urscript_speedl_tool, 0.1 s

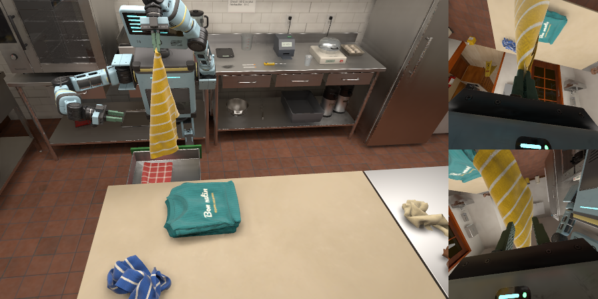R -500 810 1137, 97 21 13, -13 0 99, 37. L -269 457 1131, 7 82 -57, 99 -1 11, 3. Base. Camera 2004, 2 67 75, 100 -3 0

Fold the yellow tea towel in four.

speedl(in_tool([0.000, 0.000, 0.000, 0.00, 0.00, 0.00]), a=5) # right
rq_move(170) # right
speedl(in_tool([0.000, 0.000, 0.000, 0.00, 0.00, 0.00]), a=5) # left
rq_move(246) # left
set_base([-0.011, 0.174, 0.00])
